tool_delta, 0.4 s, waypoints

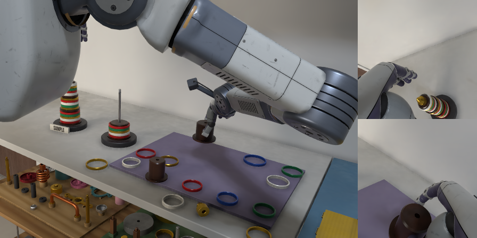R 108 346 956, -25 92 31, 24 -25 94, 73, tips 15 15 108, 21 75 126, 4 131 118, -15 128 112, -33 114 95. L -327 131 1126, 0 100 0, -14 0 -99, 96, tips 15 12 123, 21 -106 124, 4 -106 125, -13 -107 122, -28 -104 102. Base. Camera 468, 2 32 95, 100 -7 0

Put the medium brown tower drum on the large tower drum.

R648547491500501497485t500502499i499489498m500500500r500500501l500500500 L500500500 B500500500
